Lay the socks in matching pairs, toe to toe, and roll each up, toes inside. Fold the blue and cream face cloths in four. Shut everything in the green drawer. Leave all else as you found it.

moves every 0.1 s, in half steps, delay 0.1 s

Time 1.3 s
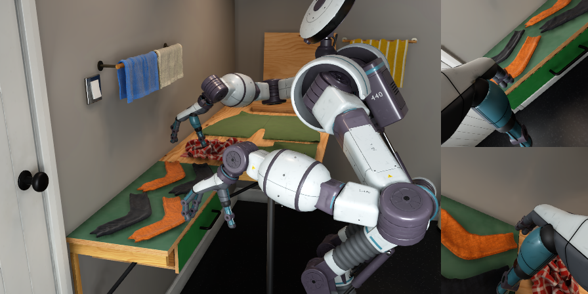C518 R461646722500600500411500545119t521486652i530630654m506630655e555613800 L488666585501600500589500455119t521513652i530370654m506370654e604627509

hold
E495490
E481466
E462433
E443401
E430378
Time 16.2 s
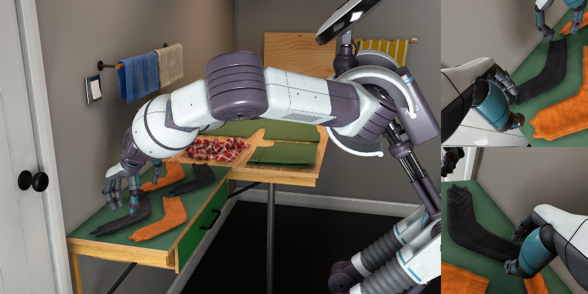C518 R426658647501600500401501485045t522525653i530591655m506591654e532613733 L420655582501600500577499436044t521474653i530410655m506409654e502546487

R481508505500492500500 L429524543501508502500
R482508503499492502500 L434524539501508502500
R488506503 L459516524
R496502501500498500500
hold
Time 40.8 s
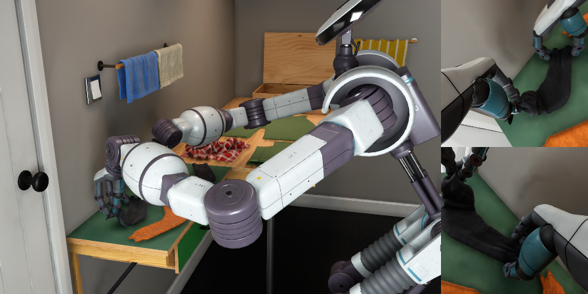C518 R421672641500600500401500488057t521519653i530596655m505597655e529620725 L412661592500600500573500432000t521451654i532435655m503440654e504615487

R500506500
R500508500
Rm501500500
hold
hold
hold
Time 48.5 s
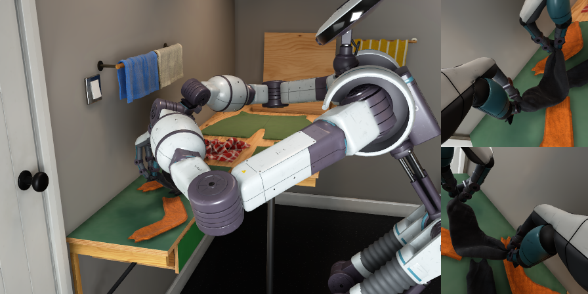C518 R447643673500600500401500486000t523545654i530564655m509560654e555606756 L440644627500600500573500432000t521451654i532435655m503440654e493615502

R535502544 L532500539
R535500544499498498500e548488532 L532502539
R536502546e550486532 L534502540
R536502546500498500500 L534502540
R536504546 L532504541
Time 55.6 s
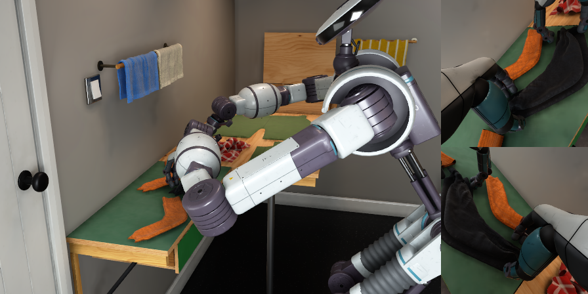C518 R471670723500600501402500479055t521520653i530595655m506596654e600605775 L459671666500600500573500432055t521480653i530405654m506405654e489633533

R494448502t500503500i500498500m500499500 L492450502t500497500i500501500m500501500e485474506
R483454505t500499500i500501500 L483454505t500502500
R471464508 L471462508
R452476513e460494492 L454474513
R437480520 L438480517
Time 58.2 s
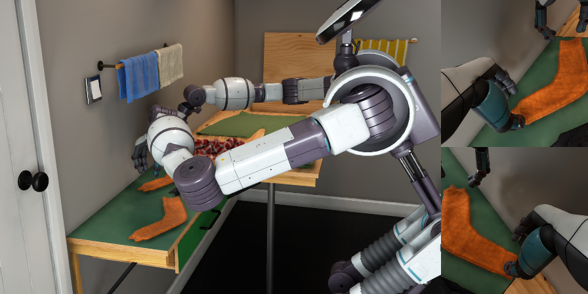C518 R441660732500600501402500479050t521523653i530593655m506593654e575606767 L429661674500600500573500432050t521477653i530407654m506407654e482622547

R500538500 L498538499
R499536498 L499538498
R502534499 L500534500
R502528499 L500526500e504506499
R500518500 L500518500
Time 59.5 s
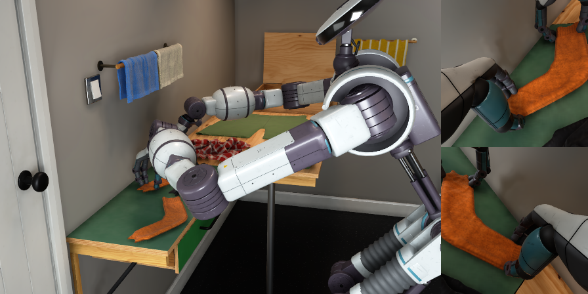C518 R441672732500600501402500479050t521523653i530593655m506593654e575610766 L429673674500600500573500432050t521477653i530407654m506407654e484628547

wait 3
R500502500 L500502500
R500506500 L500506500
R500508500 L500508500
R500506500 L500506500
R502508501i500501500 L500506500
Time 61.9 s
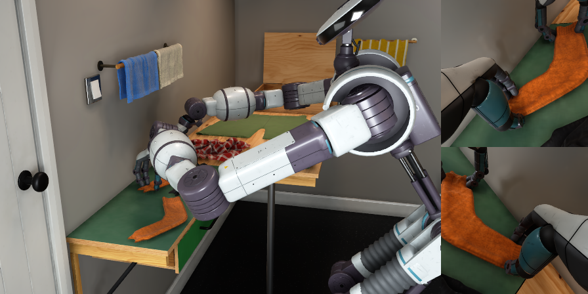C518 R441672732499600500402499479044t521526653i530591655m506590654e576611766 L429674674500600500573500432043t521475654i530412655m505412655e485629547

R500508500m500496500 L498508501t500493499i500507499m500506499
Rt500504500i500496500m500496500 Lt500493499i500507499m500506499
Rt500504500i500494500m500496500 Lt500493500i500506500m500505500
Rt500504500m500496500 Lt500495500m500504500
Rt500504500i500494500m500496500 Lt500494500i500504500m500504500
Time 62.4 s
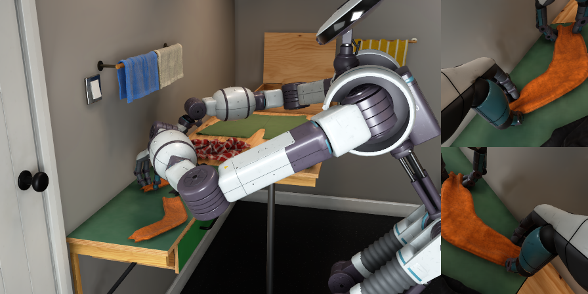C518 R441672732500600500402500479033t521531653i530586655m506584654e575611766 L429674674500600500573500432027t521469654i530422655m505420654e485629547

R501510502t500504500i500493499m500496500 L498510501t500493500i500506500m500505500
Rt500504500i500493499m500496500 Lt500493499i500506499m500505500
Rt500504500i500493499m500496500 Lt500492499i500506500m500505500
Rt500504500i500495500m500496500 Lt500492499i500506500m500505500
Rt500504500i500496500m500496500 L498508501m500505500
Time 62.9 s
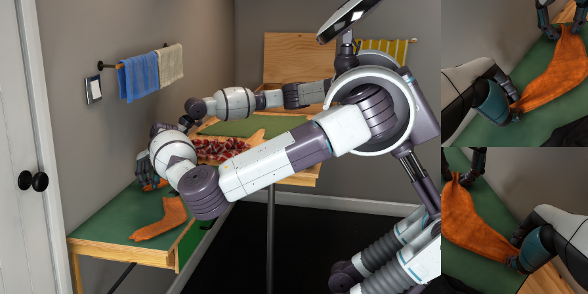C518 R441672732500600500402500479021t522536653i529578654m506578654e575611766 L429674674500600500573500432013t521462653i530429655m505427654e485629547

Rt500505500i500496500m500496500 Lt500495500i500506500m500505500
Rt500505500i500495500m500496500 L499510498t500496500i500506500m500505500
Rt500505500i500495500m500496500 Lt500495500i500506499m500505500
Rt500506500i500495500m500496500 Lt500495500i500506499m500505500
Rt500506500i500494500m500495500 Lt500494500i500503499m500505500
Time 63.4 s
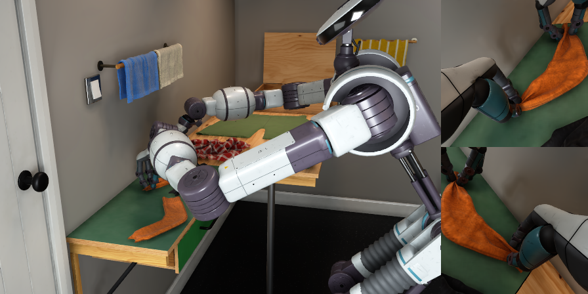C518 R441672732500600500402500479010t522542654i530573655m506571654e575611766 L429674674499600500573501432000t521456654i530435655m505435655e485629547

Rt500506499i500494499m500495500 Lt501492498i499507498m501502499
Rt500506499i500493499m500495500 L500510500t502478492i498517493m501507496
Rt500506500i500493500m500495500 Lt504466485i498525489m501511494
Rm500495500 L498508501t505462483i499528487m501512494
Rt500504500i500493499m500495500 L498508499
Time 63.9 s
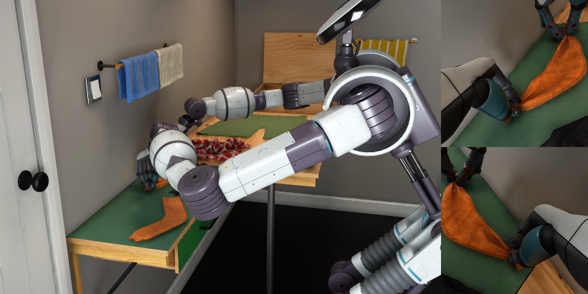C518 R441672732500600500402500479000t522547654i530567656m506564655e575611766 L429674674500600500573500432000t521454654i529436655m505439654e485629547

Rt501516494i500487495m500494497 Lt505463483
Rt503530488i499479491m501490495
R501510502t504540482i498472487m501487493 L498510501
hold
R500508500
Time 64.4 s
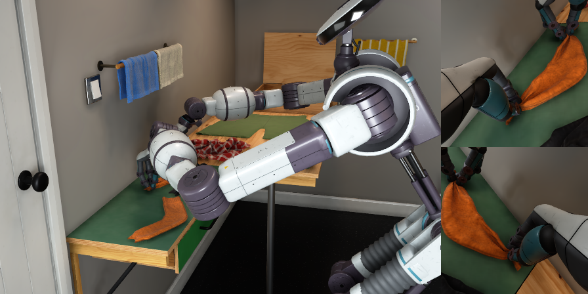C518 R441672732500600500402500479000t522549654i531565656m505561654e575611766 L429674674500600500573500432000t521454654i529436655m506439654e485629547

hold
R500510500 L500508500
L501510502
R499510498
L501508502
hold
R499508498 L501510504
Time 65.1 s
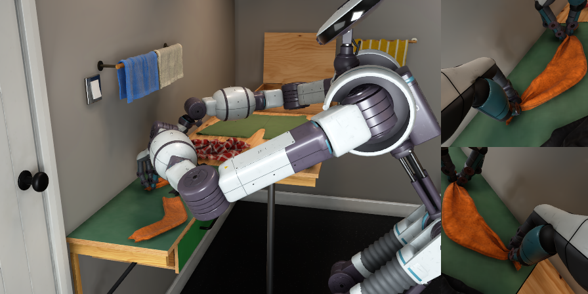C518 R441672732500600500402500479000t521549654i530565656m505560654e575611766 L429674674500600500573500432000t521454654i529436655m506439654e485629547

hold
R499510498
R499510498 L501508502
R499510496
L501510502
R501508496 L501510502
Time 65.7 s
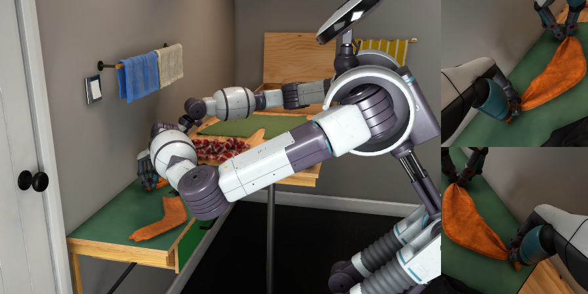C518 R441672731500600500402500479000t521549654i530564655m505560654e575611766 L429674675500600500573500432000t521454654i529436655m506439654e485629547

hold
hold
hold
R500506500 L501506504
R500500500 L503500503
R500494500 L504494505
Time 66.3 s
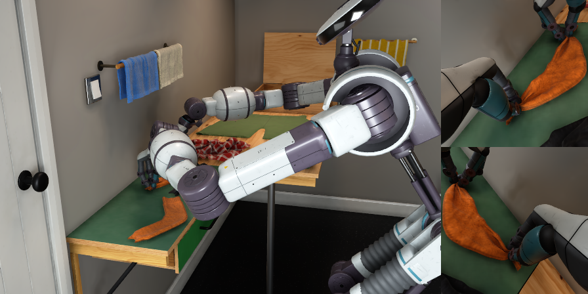C518 R441672731500600500402500479000t521549654i530565656m505560654e575611766 L430674675500600500573500432000t521454654i529436655m506439654e485629548

R499486498 L502486506
R499476498 L504476505
R501470498 L505470505
R501466496 L505466503
R501464496 L505464503
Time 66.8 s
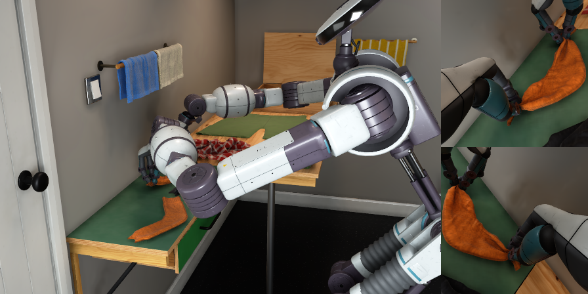C518 R441667730500600500402500479000t521549654i530565656m505560654e575609767 L431668676500600500573500432000t521454654i529436655m506439654e483627549

R502462493 L504460501
R504460491 L506458498
R504456484 L507456494e490476493
R505454480e495480504 L507456488
R504452470e492478502 L506452476
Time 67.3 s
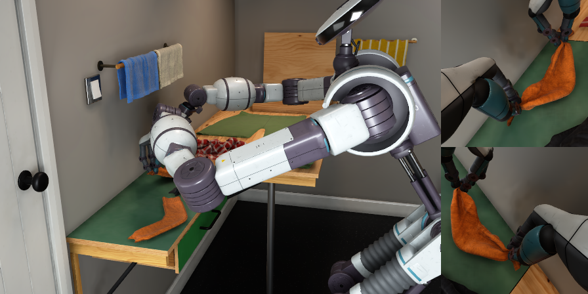C518 R442655727500600500402500479000t521549654i530565656m505560654e575605768 L432657676500600500573500432000t521454654i529436655m506439654e481622547

R504452462 L505450465
R506456453 L506456453
R505460449 L506460446
R506468446 L507468442
R506476446 L505476443
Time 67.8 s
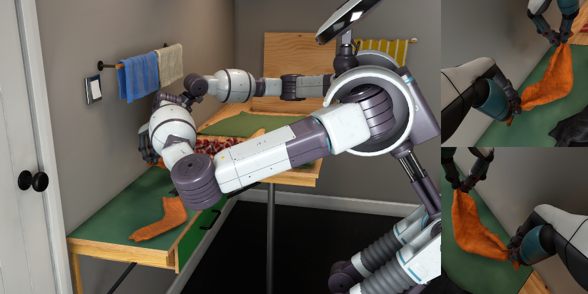C518 R444644715500600500402500479000t521549654i530565656m505560654e572602767 L434645664499600500573500432000t521454654i529436655m506439654e482617536

R506486446 L506486446
R508494446e486496494 L506496448e511492449
R506500448 L508500448
R506500448 L508500446
R510502445 L507502444
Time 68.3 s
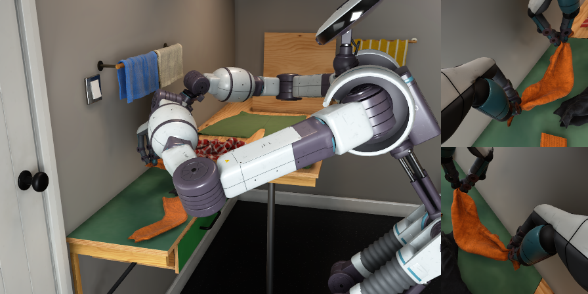C518 R445641701500600500402500479000t521549654i530565656m505560654e567602765 L436642649499600500573500432000t521454654i529436655m506439654e485616522

R509500443 L507500442
R507500442 L507500442
R506500440 L509500442
R508500440e475500486 L511500441e522490444
R511500441 L510500439e524488444
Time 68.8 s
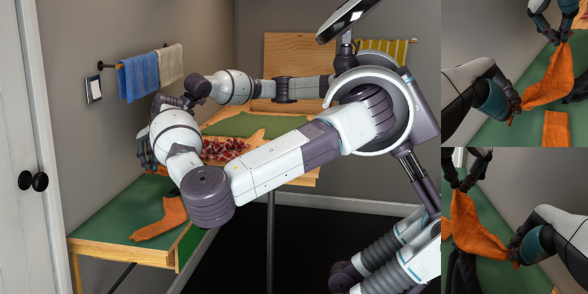C518 R447641687501600500402501479000t521549654i530565656m505560654e562604762 L438642635500600500573500432000t521454654i529436655m506439654e490616510

R511498441 L510500439e526490445
R511500441 L508500440e529490446
R509500442 L508500440
R510500439 L510502439
R511500441 L513502440
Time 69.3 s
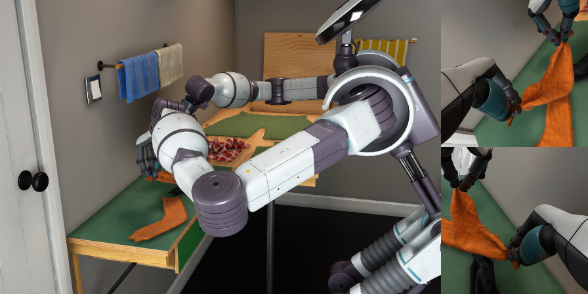C518 R450641669501600500402501479000t521549654i530565656m505560654e553605756 L441642617500600500573500432000t521454654i529436655m506439654e499613491

R511500441 L511498441
R513500442 L513500442
R514500444 L513500442
R514500444501500502500e473500478 L514502444
R514502446 L514506446
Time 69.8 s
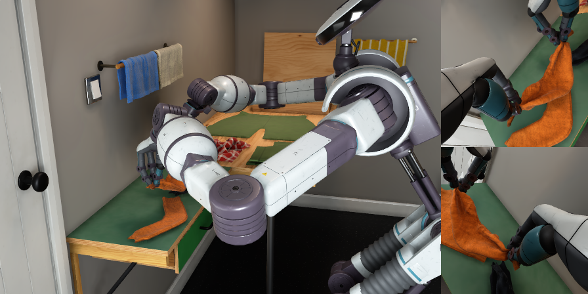C518 R454641653501600500402501479000t521549654i530565656m505560654e546606749 L444642601500600500573500432000t521454654i529436655m506439654e509609478

R517508448 L514510446
R517516450 L514514446e543478453
R517520450 L515520448e543478455
R516522454 L516522452e543482459
R516522460 L514520459e537484467
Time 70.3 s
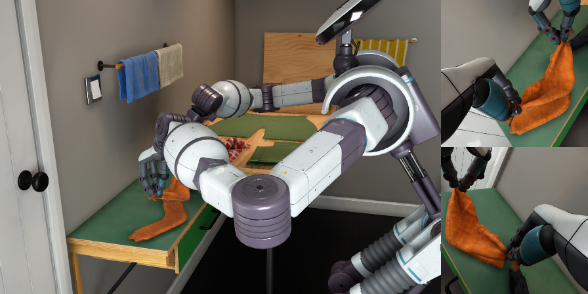C518 R458644640500600500402500479000t521549654i530565656m505560654e541609744 L448645587500600500573500432000t521454654i529436655m506439654e519605468

R514518469 L509516466
R510512476 L508512477
R506508484 L506510486
R502504493 L502504493
hold
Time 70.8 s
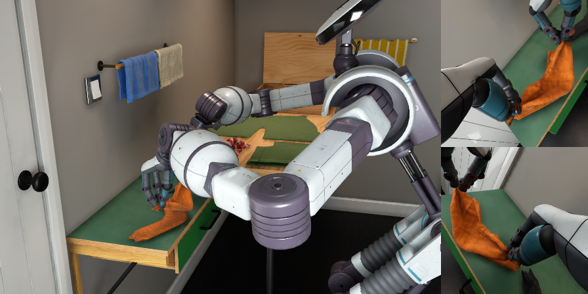C518 R461648632500600500402500479000t521549654i530565656m505560654e538612739 L451650579500600500573500432000t521454654i529436655m506439654e526602461

L500500500
hold
hold
R498506501 L498506501
R496512501 L496512499
R494520502 L492520500
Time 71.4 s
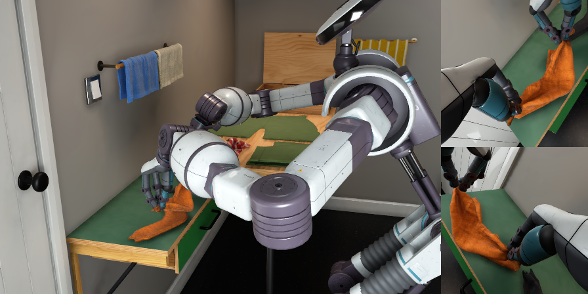C518 R461649632500600500402500479000t521549654i530565656m505560654e538613739 L450650579500600500573500432000t521454654i529436655m506439654e526602461

R491526505 L488524501
R487530506 L486528502
R483528507 L482528503
R481526507e502504499 L480528503
R481526507 L480526503
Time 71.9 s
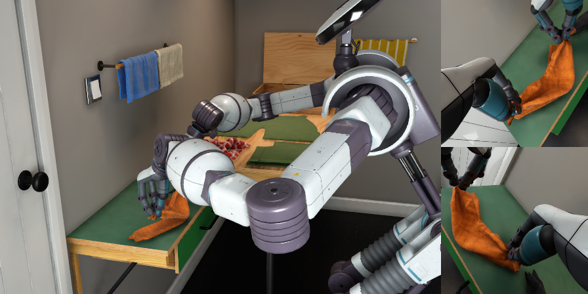C518 R457657634500600500402500479000t521549654i530565656m505560654e539616739 L446658580501600500573500432000t521454654i529436655m506439654e524606463

R482526509 L480526503
R486528508 L482528501
R486530508 L484528502
R487530506 L486530502
R489528505 L486530502
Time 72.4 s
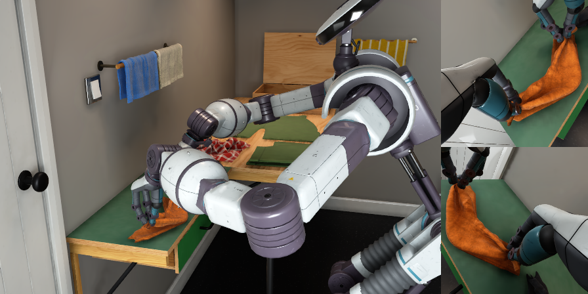C518 R452664636500600500402500479000t521549654i530565656m505560654e540619738 L441666580501600500573500432000t521454654i529436655m506439654e523609466

R489528505 L488528501
R492526502 L490524501
R494520502 L494520500
R497514503e501500502 L496514499
R497510503 L498510499e498498501
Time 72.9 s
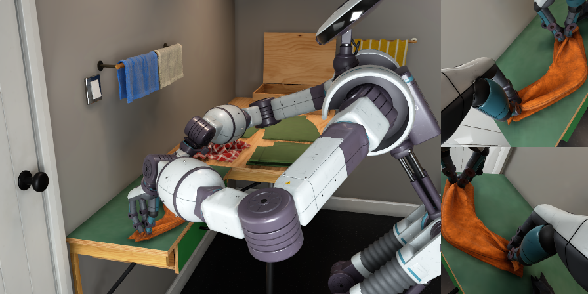C518 R450670637500600500402500479000t521549654i530565656m505560654e541622738 L439672581500600500573500432000t521454654i529436655m506439654e522612467

Le498492499
hold
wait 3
Rt504532486i498478490m502493496 Lt504468486i499522490m500506496
Rt502508495i499500498m501511500 Lt502493496i500498499m499488500
Rt500480500i499524501m500531503 Lt500522501i500471502m500471502
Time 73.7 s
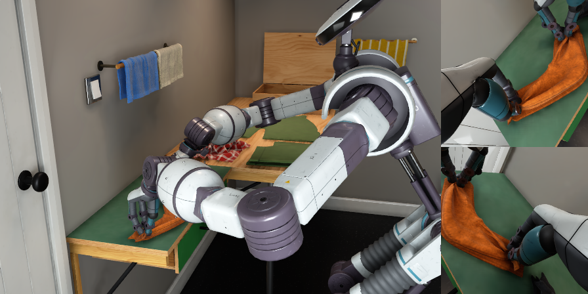C518 R450671637500600500402500479000t521549654i531565656m505561654e540622738 L439672580500600500573500432000t521454654i530436655m506439654e522611467

Rt500471501i499530500m500533501 Lt500531500i500463500m500468501
Rt500465500i499528499m501525499 Lt500534500i500469498
Rt500481499i500516498m501513498 Lt500517499i500485497m500484499
Rt500493499 Li500496499
Rm500502500 Lt500500501m500495500
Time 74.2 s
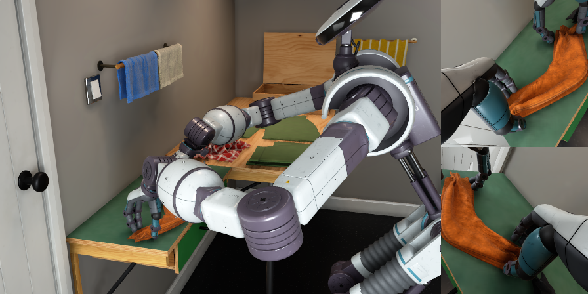C518 R450671637500600500402500479058t521518653i529596655m506596654e540622738 L439672580500600500573500432062t521485653i530400654m506405654e522611467

Lt500499500
hold
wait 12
R500496500 L498466501500508500500t500496500i500503500m500503500
R500490500 L498434501500516500500t500495500i500507500m500505500
R500484500 L496436499501522502500t500495500i500505500m500505500
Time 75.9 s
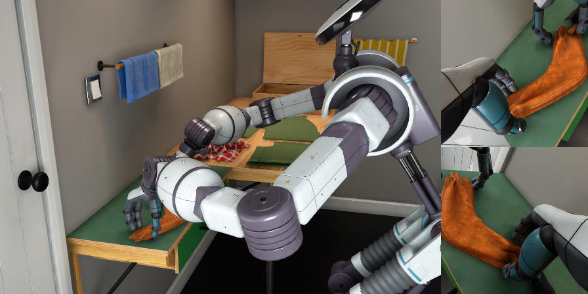C518 R450671637500600500402500479061t521517653i530599654m506598654e540622738 L439670580500600500572500430064t521484653i530399655m506400654e521610467

R502484499 L496462499500526500500t500496500i500505500m500505500
R500486500 L495480497500526500500t500496500i500505500m500505500
R499488502 L495488497500528500500m500504500
R501486502 L497492497499530498500t500497500
R501486502 L497492497499530498500t500497500i500503500
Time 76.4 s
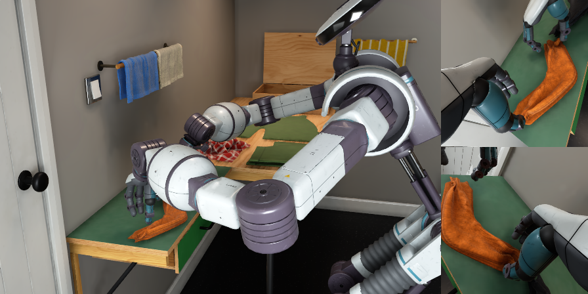C518 R450667637500600500402500479061t521517653i530599654m506598654e540620738 L437660580499600500553501415049t521477653i530408655m506408654e520607467

R501486502 L495494497500528500500t501490499i500507499m500504500
R500488500 L495494497500528500500t500499500i500500499m500501500
R500488500 L497496497500528500500i500498500
R501488502 L497498497499528498500m500498500
R501488502 L497498497499530498500
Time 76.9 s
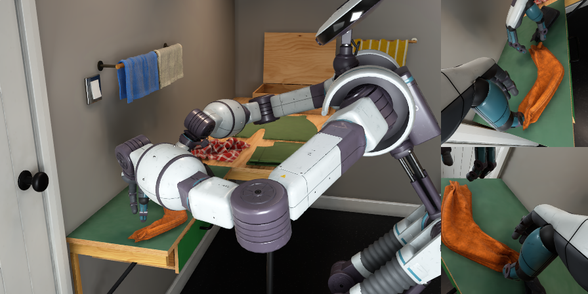C518 R450663637500600500402500479061t521517653i530599654m506598654e540619739 L437658579499600500528501404042t522473653i530411654m506410654e517608470

R501488502500498500500 L497498497500530500500e483500515
R501490504500496500500 L495498497500528500500
R502490506500496500500 L497500497498528501500
R502490508500496500500 L497502497498528499500
R502490508500496500500 L497502497499528498500
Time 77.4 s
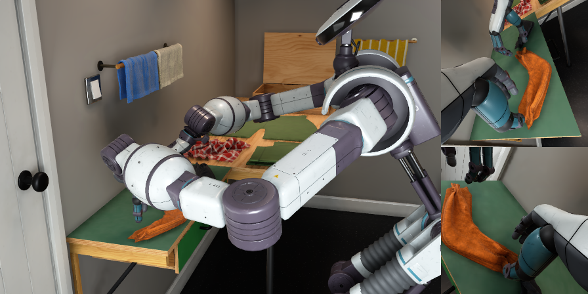C518 R451660638500600500403500476061t521517653i530599654m506598654e540617740 L436657578499600500498500400045t521475653i530409655m506409654e512610476

R505490509500496500500 L498504499500530500500
R505490509499496498500e506486513 L498506499498530501500
R503490510499494498500 L498506499498528499500
R503492512 L498510499499528498500
R504492513500496500500 L498512499500528500500
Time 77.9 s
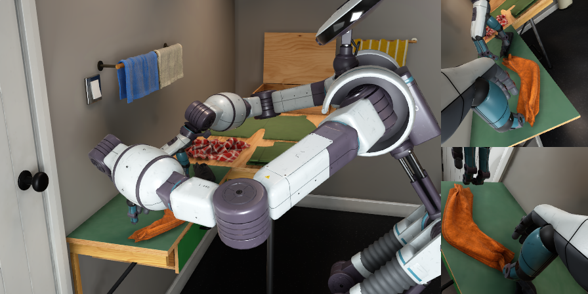C518 R452658640500600500404500472061t521517653i530599654m506598654e541614742 L435658577500600500473500404045t521475653i530409655m506409654e508612481

R504492513500496500500 L498512499498528501500
R506492513498496501500 L497512497498530501500
R506494513498496501500 L498514499499530498500e480500526
R506494513500496500500 L498514499498526499500
R505494511 L498512501498522501500
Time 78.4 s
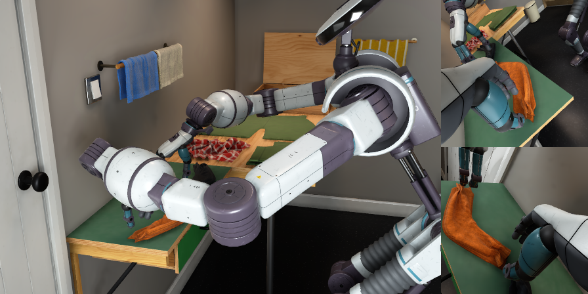C518 R453655644500600500405500469061t521517653i530599654m506598654e544613746 L434662577500600501447501415045t521475653i530409655m506409654e503614487

R502498508500498500500 L500508500500514500500
R501500502 L499502498500504500500
hold
hold
L504514501
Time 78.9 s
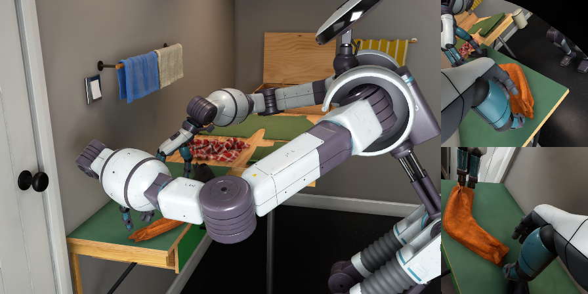C518 R454655646500600500406500467061t521517653i530599654m506598654e546612747 L434664577500600501438500421045t521475653i530409655m506409654e501614490

L506530500
L506536498
L505532496
L503522497
L502516499
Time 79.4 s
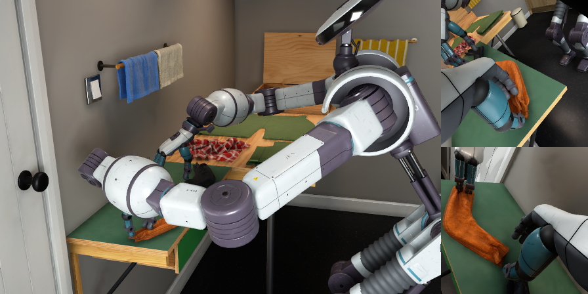C518 R454655646500600500405500467061t521517653i530599654m506598654e546612747 L435670576500600500439500421045t521475653i530409655m506409654e502617490

L502508499
hold
hold
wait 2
L500502500
L500504500
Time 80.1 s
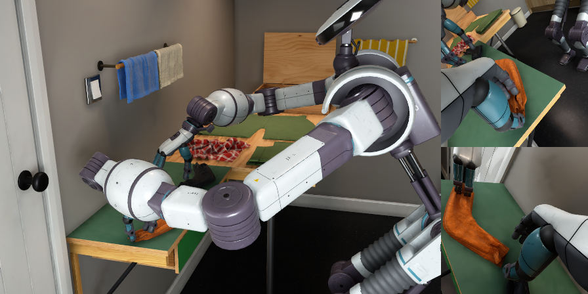C518 R454655646500600500405500467061t521517653i530599654m506598654e545612747 L436672576500600501439500421045t521475653i530409655m506409654e503618490

L500506500
L500506500
L500508500
hold
hold
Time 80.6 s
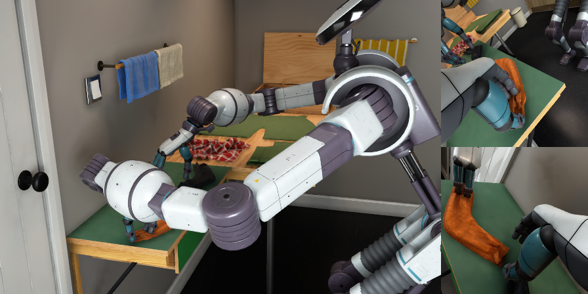C518 R454655646500600500405500467061t521517653i530599654m506598654e545612747 L436673576500600501439501421045t521475653i530410654m506409654e503618490

hold
L500506500i500499500
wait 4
Li500499501m500499501
hold
hold
hold
L500508500t500497500i500504500m500504500
Lt500495500i500506500m500505500
L500506500i500506500m500505500
Lt500496500i500506500m500505500
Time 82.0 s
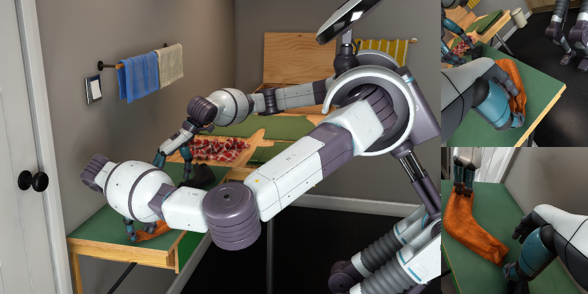C518 R454655646500600500405500467061t521517653i530599654m506598654e546612747 L436673576500600501439501421038t522472653i530413655m506413655e503618490

Lt500496500i500507500m500505500
Li500507500m500505500
Lt500496500i500507499m500505500
Lt500496500i500507499m500505500
Lt500496500i500507500m500505500
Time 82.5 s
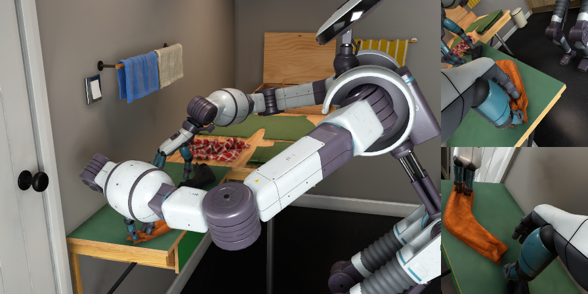C518 R454655646500600500405500467061t521517653i530599654m506598654e545612747 L436673576500600501439501421024t522466653i530422655m506421655e503618490

Lt500496500i500505500m500505500
Lt500496500i500505500m500505500
Lt499496500i500507500m500505500
Lt499495500m500505500
Lt500495500i500507500m500505500
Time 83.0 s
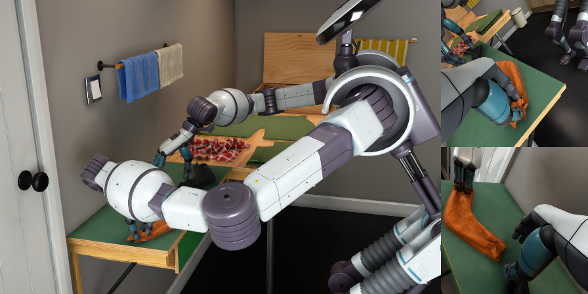C518 R454655646500600500405500467061t521517653i530599654m506598654e545612747 L436673576500600501439501421011t521460653i530430655m506429655e503618490

Lt500495500i500508499m500505500
Lt500495500i500508499m500505500
Lt500495500m500506500
Lt500493500i500502500m500506500
Lt500492499
